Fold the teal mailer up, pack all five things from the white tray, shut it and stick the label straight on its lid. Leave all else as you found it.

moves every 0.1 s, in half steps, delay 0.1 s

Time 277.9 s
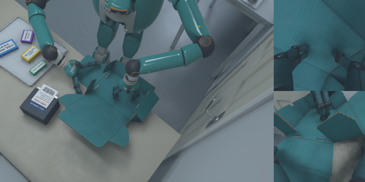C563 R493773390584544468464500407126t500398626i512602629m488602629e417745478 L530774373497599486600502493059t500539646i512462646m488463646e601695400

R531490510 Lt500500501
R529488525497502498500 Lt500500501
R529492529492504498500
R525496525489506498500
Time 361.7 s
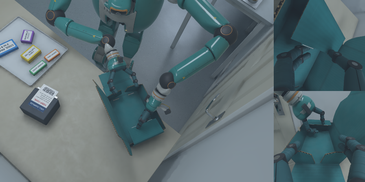C563 R529755377541524412411490456095t500444646i512555646m488556646e440749465 L548762338466577446459436436042t500530645i512471647m488471646e622685411

R501508503e496498500
R500506500e497496498
R500504500e497500501 Lt500499500
R500506500e501504503
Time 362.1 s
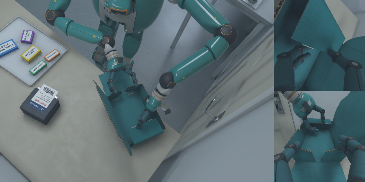C563 R529756378541524412411490456095t500444646i512555646m488556646e439749465 L548762338466577446459436436042t500530646i512471647m488471646e622685411

R500506500
hold
Rt500499499
hold
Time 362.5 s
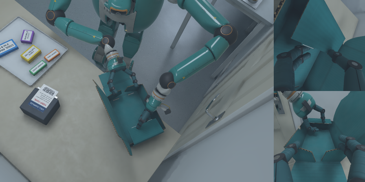C563 R529756378541524412411491455095t500444646i512555646m488556646e439750465 L548762338466577446459436435042t500530646i512471647m488471646e622685411

hold
Rt500499500m500499501
Rt500502500i500497500m500496500
R500506500499498502500t500505500i500494500m500494500
Rm500495500
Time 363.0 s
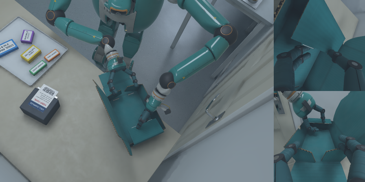C563 R529756378542524412411490455093t500444645i512554646m488555646e439750465 L548762338466577446459436435042t500530646i512471647m488471646e622685411

R498508499501500503500i500495500m500494500 Lt500500499
R500508500t500503500
R500508500
R500510500499500502500t500503500
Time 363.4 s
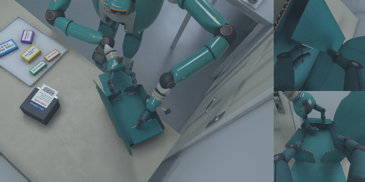C563 R529757378542524412411489455085t500449645i512549646m488552646e439750465 L548762338466577446459436435043t500530645i512471647m488471646e622685411

Rt500506501i500494501m500493501 Lt500500501
Rt500514500i500487500m500486500
Rt500517500i500485500m500483500
Rt500512499i500492499m500488499
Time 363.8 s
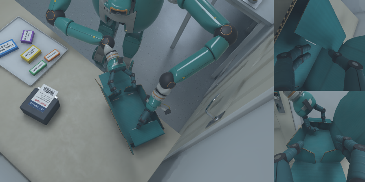C563 R529757378542524412411489455069t500457645i512541647m488545646e439750466 L548762338466577446459436435043t500531646i512471647m488471646e622685411

Rt500502500i500501500m500497500
Rt500494500i500506500m500504500
Rt500492501i500508501m500506501
Rt500492500i500507500m500506500
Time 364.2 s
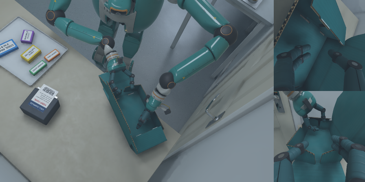C563 R529757378542524412411488455061t500462645i512539646m488540646e439750466 L548762338466577446459436435043t500530646i512471647m488471646e622685411

Rt500494500
Rt500494500i500503500m500502500
R500506500502500501500i500502500m500501500
Ri500502500m500501500
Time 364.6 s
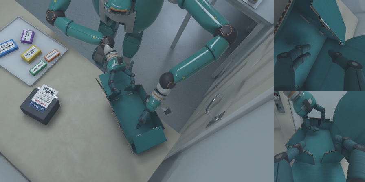C563 R529757378542524412411489455072t500457645i512545647m488546646e439750465 L548762338466577446459436435043t500530646i512471647m488471646e622685411

Rt500496500
L500500500503498499500
Rt500496500i500501500 L497500501511490497500
Ri500501500 L493502503519482495500
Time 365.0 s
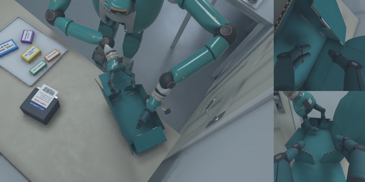C563 R529757378542524412412489455075t500455645i512546647m488547646e439750465 L548762338467578447459437434043t500530646i512471647m488471646e621685410

L492502505525478494500
Rm500500501 L495502504527476493500
Ri500501500 L492502505527476493500
L492502505525478494500
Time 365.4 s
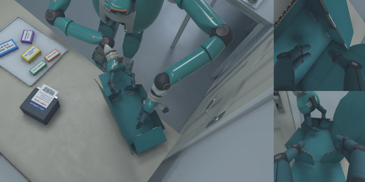C563 R529757378542524412411489455076t500454645i512547647m488548647e439750465 L547763339479588458470453417043t500530646i512471647m488471646e613684406

Rm500499500 L492504505525478494500
L493506503526476495500
L493510503526476495500
Rt500497500 L495514504526476492500
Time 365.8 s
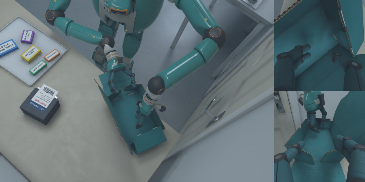C563 R529757378542524412411489455077t500454645i512547647m488548647e439750465 L546764341489596473485471405043t500530646i512471647m488471646e605685402

L495516504526478492500
L495516504526478495500
L495518504526476495500e449514488
L493520503525478494500
